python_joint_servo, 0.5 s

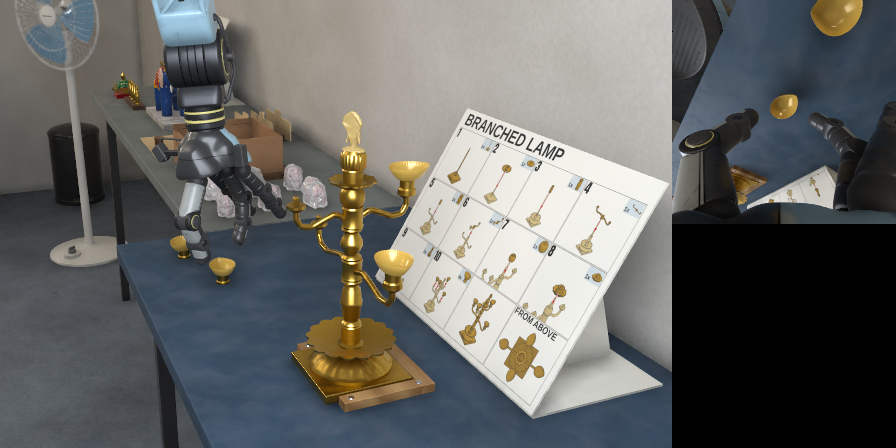R joints -21 47 15 110 -37 29 28, 591 317 70, 6 -8 -99, 79 61 0, 69, tips 0 -47 176, 30 125 157, 0 45 178, -30 125 157. Torso joints 572. Base. Camera 293 -820 522, 37 86 -34, 92 -39 1
arm.servo_j([-0.373, 0.820, 0.265, 1.921, -0.654, 0.500, 0.484])
arm.gripper.move(0.069)
arm.move_thumb(0.000, -0.047, 0.176)
arm.move_index(0.030, 0.125, 0.157)
arm.move_middle(0.000, 0.045, 0.178)
arm.move_ring(-0.030, 0.125, 0.157)
torso.move(0.572)
base.move(0.000, 0.000, 0.000)

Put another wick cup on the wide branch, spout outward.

arm.servo_j([-0.376, 0.824, 0.259, 1.924, -0.660, 0.487, 0.487])
arm.move_ring(-0.030, 0.124, 0.157)
